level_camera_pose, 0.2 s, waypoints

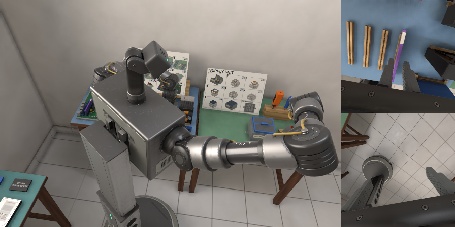R 494 808 554, 0 100 0, 69 0 -72, 110. L 36 1212 1123, 0 100 0, 99 0 -13, 18. Base. Camera 2129, 3 73 69, 100 -4 0
R624702389500600500569500428110 L509803531500600500599500487018 B500500500

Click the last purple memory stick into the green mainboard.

R623702389 L509806531500600500599500488018
